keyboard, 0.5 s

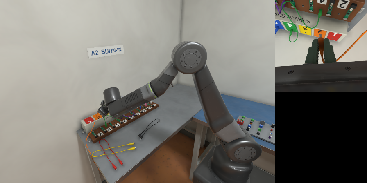R -225 409 656, -39 74 55, -61 24 -76, 10. Base. Camera 1406, -3 39 92, 100 7 0

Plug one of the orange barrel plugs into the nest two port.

> a78 f92 w31 k6 e8 j11 x10
